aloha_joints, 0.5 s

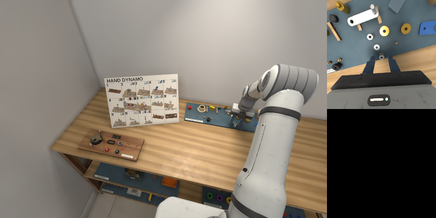R joints 12 48 86 0 45 0, 660 -126 46, 0 0 -100, -20 -98 0, 38. Torso joints 556. Base. Camera 3 169 730, 69 16 -71, 23 -97 0
[0.208, 0.846, 1.509, 0.000, 0.788, -0.003, 0.35, 0.556, 0.000, 0.000, 0.000]

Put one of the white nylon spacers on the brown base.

[0.208, 0.878, 1.508, 0.000, 0.756, -0.003, 0.26, 0.556, 0.000, 0.000, 0.000]
